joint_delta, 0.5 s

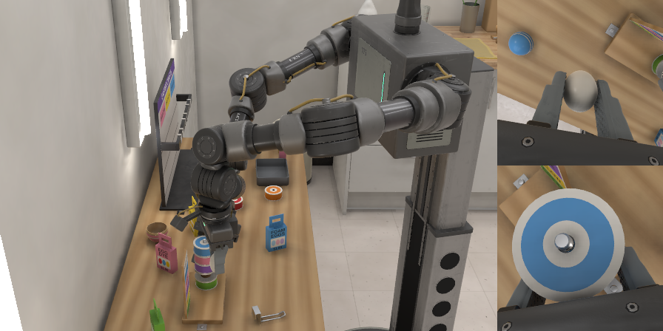R joints 74 -8 -113 61 -33 -18 -72, 604 134 82, 40 39 -83, 73 -68 3, 57. L joints 101 33 -118 75 -72 15 136, 607 348 237, 0 0 -100, 8 -100 0, 30. Torso joints 897. Camera 769 1470 1089, -18 -86 -47, -98 21 -1

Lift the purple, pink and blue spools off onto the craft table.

R506506510505500513502515 L500499500500500500501489
